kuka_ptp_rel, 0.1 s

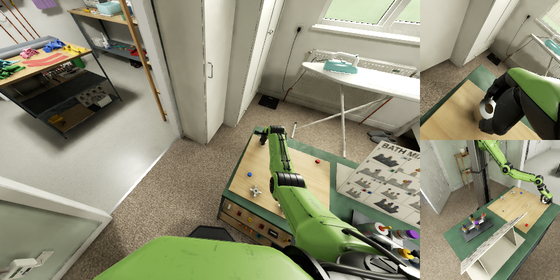R joints 37 10 47 -49 13, 679 -280 35, 0 0 -100, 96 -29 0, 35, tips 15 20 124, 24 70 126, 6 70 125, -10 41 59. Torso joints 786. Base. Camera 124 6 734, 60 5 -80, 9 -100 0

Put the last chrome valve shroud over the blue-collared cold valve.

PTP_REL {A1 -0.60, A2 0.55, A3 4.16, A4 -3.85, A5 0.89}
GRIP(20.6)
